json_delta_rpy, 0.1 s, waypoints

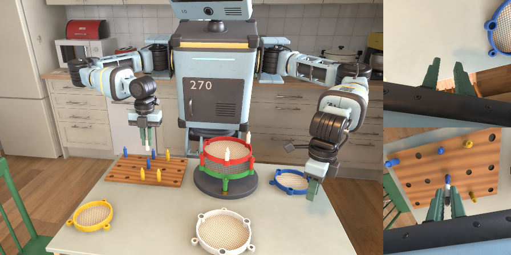R 370 -220 232, 0 0 -100, -1 100 0, 12. L 549 321 200, 0 0 -100, -87 50 1, 26. Base. Camera 1178 65 673, -90 -13 -41, -14 99 0

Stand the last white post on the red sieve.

{"right": {"position": {"x": -13.0, "y": 89.1, "z": 30.0}, "rotation": {"roll": 0.6, "pitch": 0.2, "yaw": 0.1}, "grip": 0.00}, "left": {"position": {"x": 0.1, "y": -1.0, "z": 1.2}}, "base": {"forward": -0.2, "left": -0.1, "turn_left": 0.0}}
